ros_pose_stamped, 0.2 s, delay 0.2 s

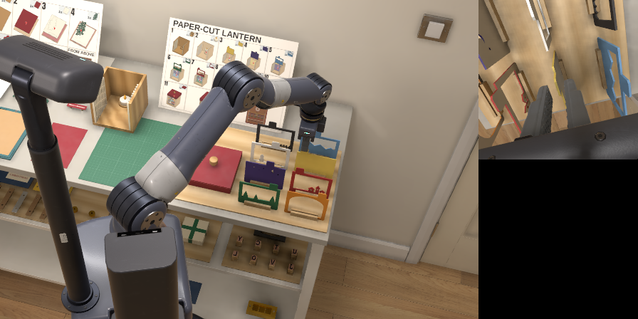R 366 -507 138, 0 0 -100, 92 -39 0, 17. Base. Camera -895 -8 1583, 64 -15 -75, -17 -98 5
pose: {position: {x: 0.3657, y: -0.5066, z: 0.1377}, orientation: {x: 0.835, y: 0.551, z: -0.002, w: 0.001}}
gripper: {position: 0.0174}
base: {forward: 0.0000, left: 0.0000, turn_left: 0.000}

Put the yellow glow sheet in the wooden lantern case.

pose: {position: {x: 0.3648, y: -0.5061, z: 0.1182}, orientation: {x: 0.835, y: 0.550, z: -0.002, w: 0.002}}
